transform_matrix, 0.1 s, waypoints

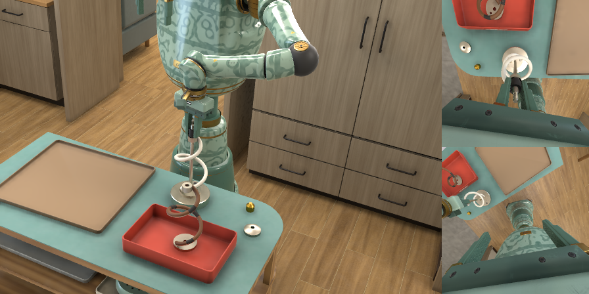R 285 23 518, 0 0 -100, 0 -100 0, 110. L 364 273 250, 0 0 -100, 9 -100 0, 20. Base. Camera 1405 1222 1108, -66 -53 -54, -66 75 6
right matrix: 1.000 -0.001 -0.002 0.285 -0.001 -1.000 -0.001 0.023 -0.002 0.001 -1.000 0.518; gripper: 0.110
left matrix: 0.996 0.087 -0.002 0.364 0.087 -0.996 -0.002 0.273 -0.002 0.002 -1.000 0.250; gripper: 0.020
base: 0.000 0.000 0.000

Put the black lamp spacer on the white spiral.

right matrix: 1.000 0.000 0.000 0.284 0.000 -1.000 0.000 0.023 0.000 0.000 -1.000 0.518
left matrix: 0.997 0.080 0.009 0.363 0.080 -0.997 0.006 0.274 0.010 -0.005 -1.000 0.250; gripper: 0.040
base: 0.000 0.000 -0.001
